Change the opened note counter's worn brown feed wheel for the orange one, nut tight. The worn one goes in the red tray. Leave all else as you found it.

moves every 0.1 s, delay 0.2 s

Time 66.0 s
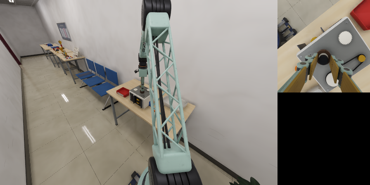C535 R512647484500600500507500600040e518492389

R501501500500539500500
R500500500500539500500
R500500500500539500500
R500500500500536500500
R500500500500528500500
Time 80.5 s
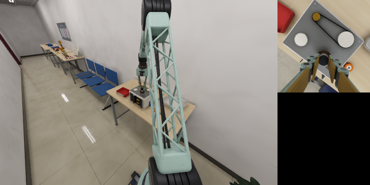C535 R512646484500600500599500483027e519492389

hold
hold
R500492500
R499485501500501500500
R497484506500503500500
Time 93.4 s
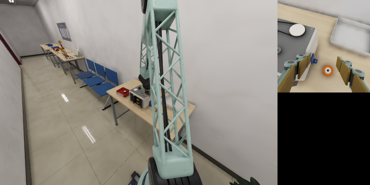C535 R543661454532583545581501442082e519480375

R507544493
R503533496499501499500
R501521498
R500510499
hold
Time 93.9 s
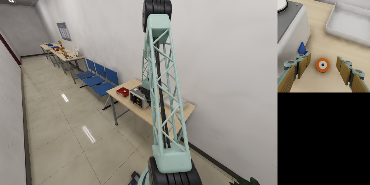C535 R546682451533583544580500440082e520495392

hold
hold
R500510500500500501494
R500520500
R501525500500500500500
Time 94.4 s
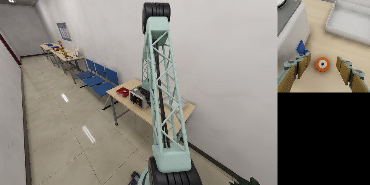C535 R546683451533584544580500440082e520496393

R500524499
R500521500
R500516500
R500508500
hold
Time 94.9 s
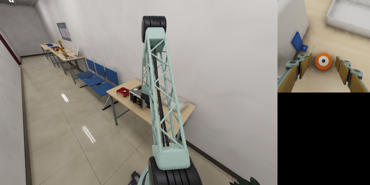C535 R547696450533584544580500440076e519508403

hold
R500499499500500500468
hold
R500500500
hold
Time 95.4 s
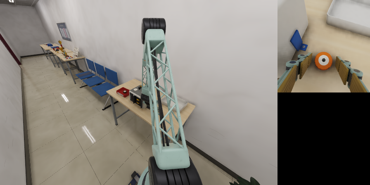C535 R547697450533584544580500440070e519508403

hold
hold
hold
hold
R500495500
R500489500
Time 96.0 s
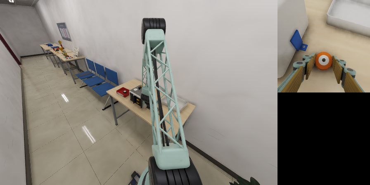C535 R547697450533584544580500440052e519508403

R500480500
R499473501
R498463502500499500500
R496457503
R494453505499499500500
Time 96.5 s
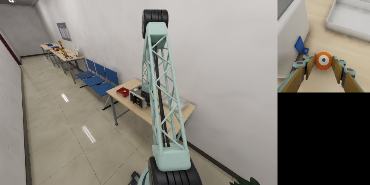C535 R546687451533584544580500440052e520501397

R491453508499498500500
R487454512500498500500
R483455515500498500500
R479459518500498500500
R476464521500498500500
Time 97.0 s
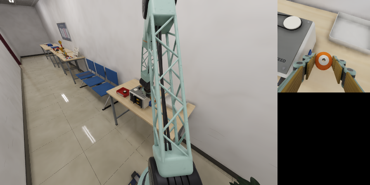C535 R541661455531584545582500443052e519481377

R472469526501497499500
R469475528
R466482531501498500500
R465488531
R467495529501498501500
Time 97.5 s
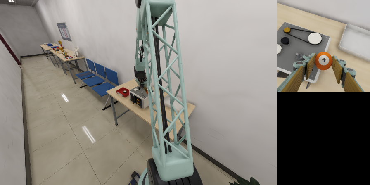C535 R524643470530584545584499446052e511475367

R472500525
R481503519502498501500
R488504512
R495503505
R499501502501499500500
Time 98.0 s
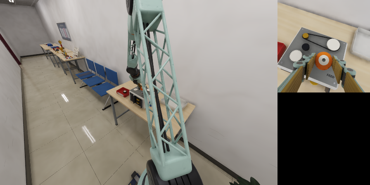C535 R511643482529584546585499448052e504480372

hold
hold
R500501499
R500502499
R500504500
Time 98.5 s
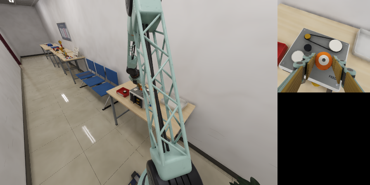C535 R511644482528584547586500448052e504480372

R500506500
R500506500
R500505500
R500505499
R500506500
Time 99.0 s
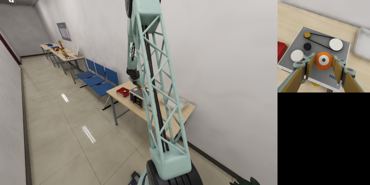C535 R511646482528584547586500448052e503481374

R500506500
R500506500
R500505500
R500505500
R500505500
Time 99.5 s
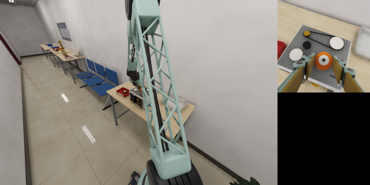C535 R511649482529584547586500448052e503482376

R500505500
R500505500
R500505500
R500506500
R500506500
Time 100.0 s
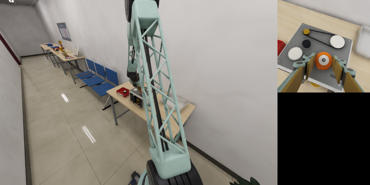C535 R511652482528584547586500448052e502484377

R500506500
R500500500
hold
hold
hold
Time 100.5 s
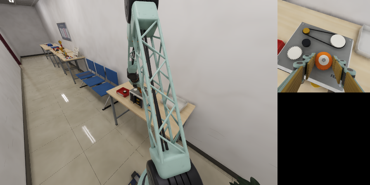C535 R511654482528584547586500448052e502485378

hold
hold
R500500499500500500513
hold
hold
R500500500
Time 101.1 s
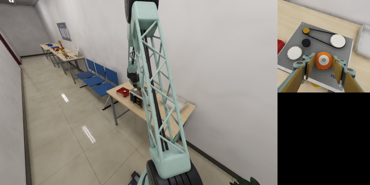C535 R511654482528584547586500448052e502485379

hold
hold
hold
hold
hold
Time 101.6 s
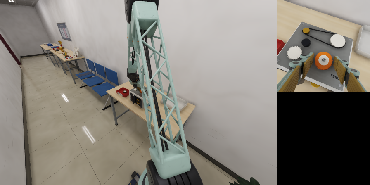C535 R511654482528584547586500448065e502485379

R500496500
R500490500
R500487500499499501500
R500488501498498501500
R500489502496498502500
R498488504495498503494
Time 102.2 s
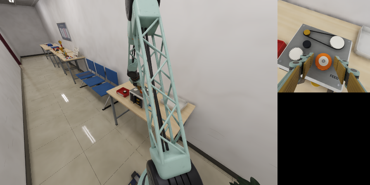C535 R511649482527585546586500450065e503482375

R498489507494497504500
R498491508493496504500
R498492510493496504500
R497494512492496504500
R497496514491495504500
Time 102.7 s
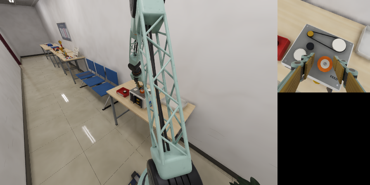C535 R510644485520590538589499454059e507481374

R496499516489494505500
R495500518488493506500
R494502521487493506500
R494505522486493506500
R494507521487493505500
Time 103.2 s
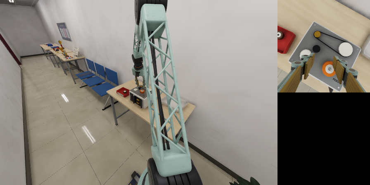C535 R508642494510597521593499464059e512486382

R496508520490494504500
R497508515493496504500
R498509511495497503500
R499506505
hold
